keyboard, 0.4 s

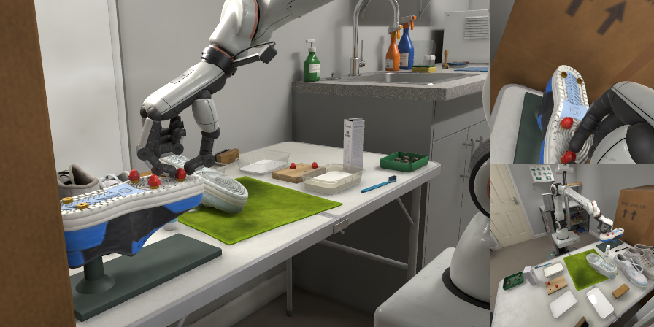R -117 216 780, -3 100 -1, -92 -3 -40, 3, tips 22 48 155, 26 83 157, 9 62 98, -13 58 88, -31 57 80. Base. Camera 1072, -1 24 97, 100 3 0

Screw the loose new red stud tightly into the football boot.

> z6 thumb 1 -2 0 index -1 5 0 middle 0 0 2 ring 0 0 3 little 0 -1 2
